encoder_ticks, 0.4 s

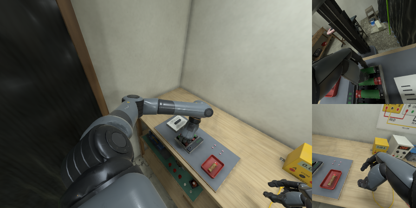R joints 70 78 -75 126 -124 49 -81, 481 -69 190, 0 47 -88, 98 -16 -9, 16, tips 17 24 123, 25 69 125, 6 44 75, -13 40 67. L joints 42 59 -51 92 96 -102 -119, 480 297 55, 6 9 -99, 92 38 9, 4, tips 16 -32 123, 25 -61 126, 6 -45 64, -14 -43 56. Torso joints 707. Base. Camera 102 69 654, 47 62 -62, 80 -60 0
2848,2930,1190,3482,634,2601,1123,16,17,24,123,25,69,125,6,44,75,-13,40,67,2525,2717,1471,3094,3137,888,699,4,16,-32,123,25,-61,126,6,-45,64,-14,-43,56,707,0,0,2048

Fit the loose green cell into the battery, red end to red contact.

2848,2930,1190,3481,634,2600,1123,16,16,24,123,25,69,125,6,44,75,-13,40,67,2516,2719,1480,3083,3150,895,673,0,19,-43,120,24,-48,121,6,-45,64,-13,-43,56,707,0,0,2048
